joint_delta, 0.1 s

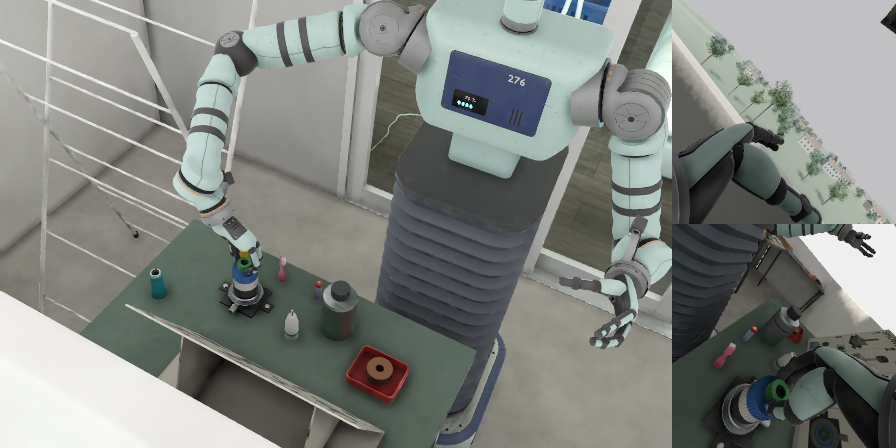R joints 35 72 -51 88 132 -66 -57, 419 -337 111, -1 -1 -100, 18 98 -1, 21, tips 13 23 104, 20 56 106, 5 57 105. L joints 5 20 11 131 45 -44 101, 475 260 406, 64 -75 14, -76 -65 -1, 81, tips 13 10 103, 18 -89 104, 3 -89 105. Torso joints 344. Base. Camera 1199 174 1188, -64 -27 -72, -44 90 6

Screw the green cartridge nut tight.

R466565471613305749760485t501515496i499491498m500492497 L501499499499499499500500 B500500500
